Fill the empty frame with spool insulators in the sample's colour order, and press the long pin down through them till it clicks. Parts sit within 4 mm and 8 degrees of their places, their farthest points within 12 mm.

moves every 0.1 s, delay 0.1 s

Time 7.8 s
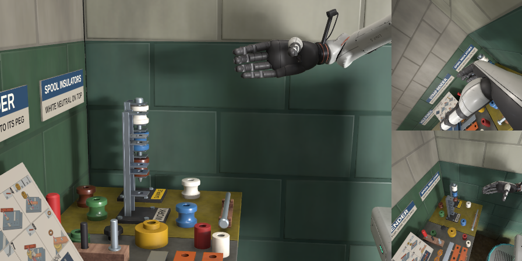C511 R546522623444505417418508556136t521485675i530648677m506649678r482650673l460647646e653494568

hold
B504503500
B513511500
B524521500
B534530501
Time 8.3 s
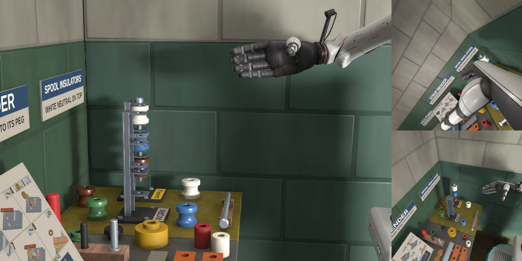C511 R543522622444504418418508557136t521484675i530648677m506649678r482650673l460647646e651494567

B540535501
R499500499 B542536500
B537532500
B528525501
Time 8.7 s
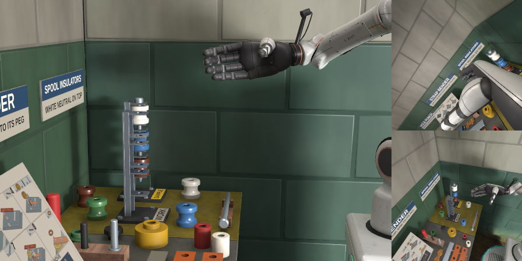C511 R520522607444505417418508556136t521484675i530648677m506649678r482650673l460647646e628494553

B517515500
hold
hold
hold
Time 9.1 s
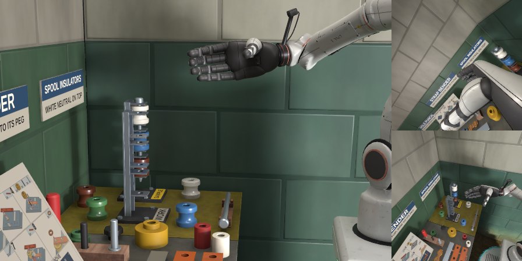C511 R516522605444505417418508556136t521484675i530648677m506649678r482650673l460647646e623494550

hold
hold
R500501500
R501506500e500506500
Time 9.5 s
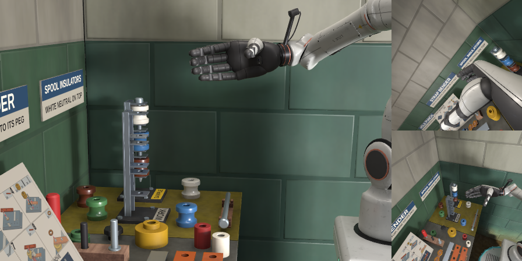C511 R516522605444505417418508556136t521484675i530648677m506649678r482650673l460647646e623494550

R500514500e500515500
R500521500e500521500
R500525500e499522501
R500526500e499521501
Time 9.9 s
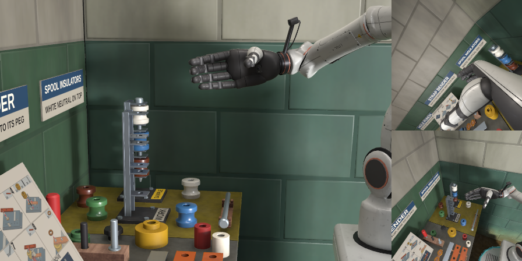C511 R516531605444505417418508556136t521484675i530648677m506649678r482650673l460647646e623502550

R500522500e500521500
R501519500e500521499
R501513500e501521498
hold
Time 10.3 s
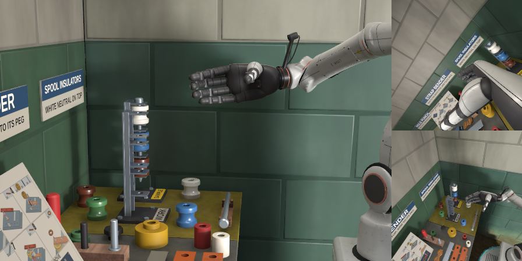C511 R516539605444504417418508556136t521484675i530648677m506649678r482650673l460647646e623511550

R500500499
hold
R500501500
hold
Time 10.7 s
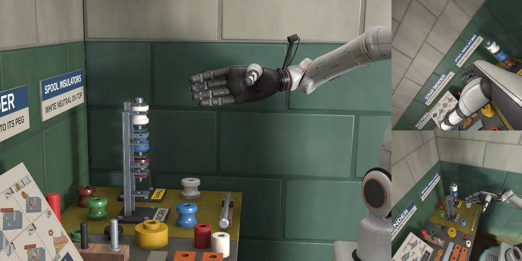C511 R516539605444505417418508556136t521484675i530648677m506649678r482650673l460647646e623511550

hold
Ri501500500r500497501
Ri502500500m501500500r500465500l501486506
Ri503500500m502500500r501423476l505444506
Rm503500500r503419439l510414476
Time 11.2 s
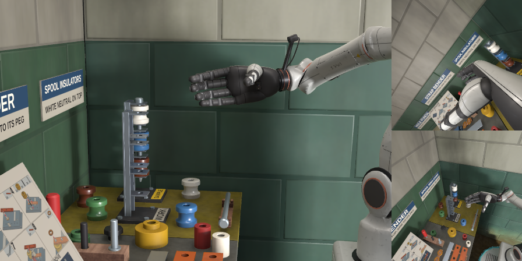C511 R516539605444505417418508556136t521485675i531648677m506649678r482624674l461636651e623511550

Rr503451432l509431438
Rr502486454l505469440
Rr501498483l500498466
Rl501501493
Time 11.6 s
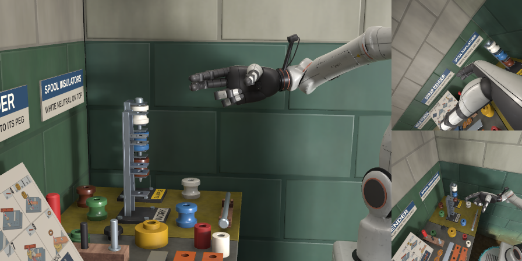C511 R516539605444505417418508556136t521484675i533648677m509649678r485556601l470554592e623511550

R499500500t500503501i501494501m500497500r500501494l500501495
R494500503501501498500t500509501i501488501m500491500r500501495
R486500507502502495500t500511501i500486500m500488500
R475501513504504492500t500511500i500489500m500488500
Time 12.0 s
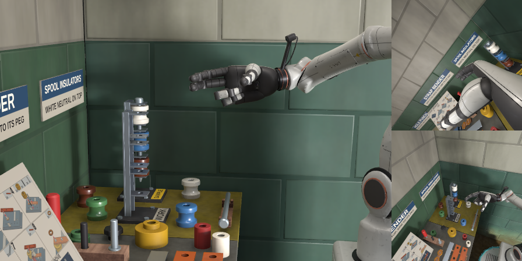C511 R513540606443508418419510557124t522493677i534636678m509640678r486557594l469555585e623511551

R465503518505506489500t500511500i500489500m500488500
R457503521506507487500t500513500i500487500m500488500
R453503523507508486500t500513500i500488500m500488500
R452503523507509486500t500512500i500489500m500488500
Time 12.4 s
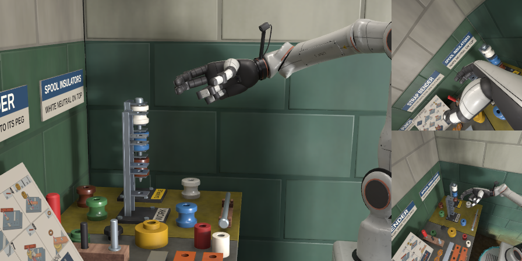C511 R495542616440525424426519564093t522508677i534620678m509625678r486557594l469555585e618510560

R452504522507510487500t500511500i500495500m500489500
R452505522508510487500t500503500i500496500m500495500
R451506521508511488500t500503500m500496500
R450507521508511488500t500502500i500498500
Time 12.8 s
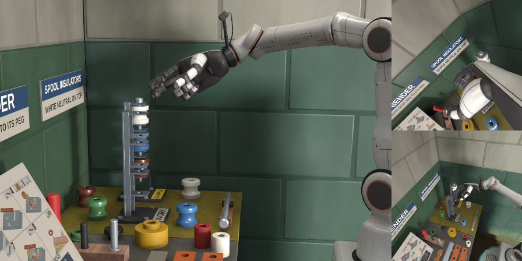C511 R477545625439542433437526573077t522517677i534614678m509615678r486557594l469555585e611511568

R451509520508511488500t500514499i500493500m500493499r500501497l501501497
R451511520508511489500t500502500i500499500m500499500r500500499l501500500
R451513518508511490500i500502500m500501500r500500501
R453516517508512490500
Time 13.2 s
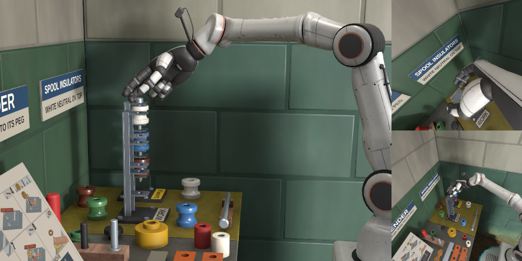C511 R456551635440560447453528584066t522524676i534610678m509611678r486557593l470556583e597515578

R453518516509512490500
R454521516509512491500
R455524515509513492500
R459528514510514492500
